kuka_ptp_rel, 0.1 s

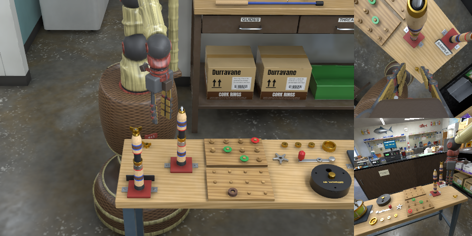R joints 6 -8 30 100 0 58 -32, 495 -46 168, 1 0 -100, 44 -90 0, 44. Torso joints 52. Base. Camera 1798 -462 1153, -76 28 -59, 34 94 0

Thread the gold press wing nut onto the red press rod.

PTP_REL {A1 0.87, A2 -0.15, A3 1.02, A4 1.13, A5 0.39, A6 -2.06, A7 -4.96}
